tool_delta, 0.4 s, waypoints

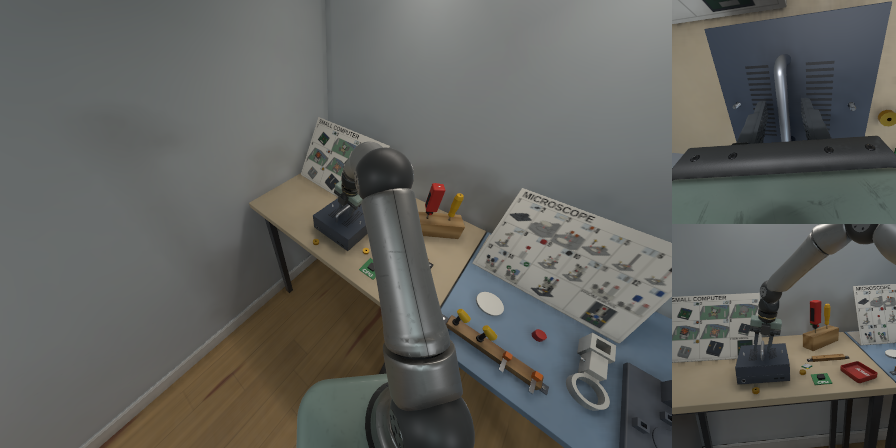R 40 641 701, -9 97 21, 72 21 -66, 40. Head -5 46. Camera 740, 0 72 70, 100 0 0

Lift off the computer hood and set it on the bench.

R500499496500500500460
